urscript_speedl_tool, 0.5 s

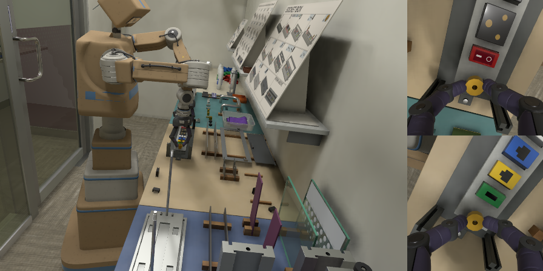R -41 574 1174, 0 100 0, 87 0 49, 17, tips 0 -17 145, 0 16 146. L -35 575 1457, 0 100 0, -95 0 -32, 17, tips 0 16 146, 0 -17 147. Base. Camera 627, 5 40 91, 99 -12 0

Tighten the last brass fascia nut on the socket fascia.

speedl(in_tool([0.000, 0.000, 0.000, 0.00, 0.00, 0.00]), a=5) # right
rq_move(205) # right
set_thumb([0.000, -0.028, 0.009]) # right
set_index([0.000, 0.037, 0.013]) # right
speedl(in_tool([0.000, -0.001, 0.000, 0.01, 0.00, 0.00]), a=5) # left
rq_move(193) # left
set_thumb([0.000, 0.043, 0.009]) # left
set_index([0.000, -0.055, 0.015]) # left
set_base([0.000, 0.000, 0.000])
